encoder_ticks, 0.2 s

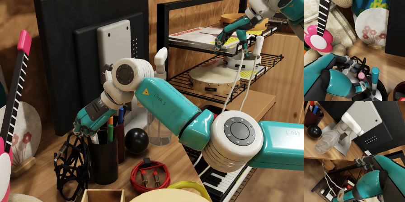R joints 151 7 -82 78 -84 101 -108, 363 40 250, 0 0 -100, 100 0 0, 63, tips 10 -8 81, 14 69 82, 3 70 83, -8 70 80, -19 69 68. L joints 111 48 -60 52 51 -83 78, 526 357 134, 43 -28 -86, -34 -93 13, 23, tips 10 -14 82, 15 -48 83, 4 -46 82, -7 -27 42, -15 -26 38. Torso joints 67. Camera 105 705 435, 55 -73 -41, -80 -60 0
3771,2125,1118,2931,1092,3192,819,63,10,-8,81,14,69,82,3,70,83,-8,70,80,-19,69,68,3309,2599,1365,2643,2625,1109,2939,23,10,-14,82,15,-48,83,4,-46,82,-7,-27,42,-15,-26,38,67

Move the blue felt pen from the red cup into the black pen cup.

3771,2125,1118,2932,1092,3192,819,63,10,-8,81,14,69,82,3,70,83,-8,70,80,-19,69,68,3337,2579,1365,2606,2619,1100,2917,21,10,-15,82,16,-46,82,4,-46,82,-7,-27,43,-15,-26,38,67
